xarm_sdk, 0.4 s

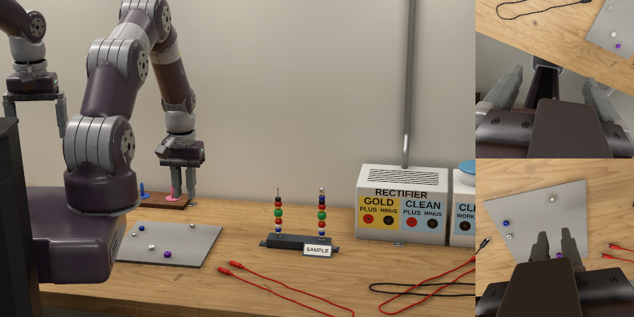R 482 -291 116, 0 -1 -100, -22 -98 1, 22. L 351 -3 316, 0 0 -100, 0 -100 0, 94. Base. Camera -1230 -461 823, 94 2 -34, 1 -100 -3
right.set_servo_cartesian([481.7, -291.0, 115.6, 179.7, -0.2, -12.7])
right.set_gripper_position(200)
left.set_servo_cartesian([350.7, -3.3, 316.3, -179.8, 0.1, 0.0])
left.set_gripper_position(850)
base.move(0.0, 0.0, 0.0)

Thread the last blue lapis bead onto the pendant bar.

right.set_servo_cartesian([503.5, -203.4, 75.7, 180.0, -0.3, -1.5])
left.set_servo_cartesian([350.7, -3.3, 316.3, -179.9, 0.1, 0.0])
